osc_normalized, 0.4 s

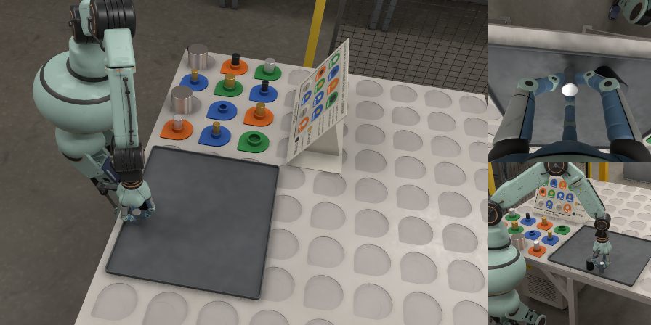R 228 -450 48, 0 0 -100, 42 91 0, 18, tips 0 -16 146, 15 8 146, -15 9 146. Base. Camera 595 -1305 1292, -5 67 -74, 98 16 7

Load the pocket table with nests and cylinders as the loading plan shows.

[0.014, 0.042, 0.209, 0.000, 0.000, 0.000, 0.96, 0.000, 0.000, 0.000, 0.000, 0.000, 0.000, 0.000, 0.000, 0.000, 0.000, 0.000, 0.000]
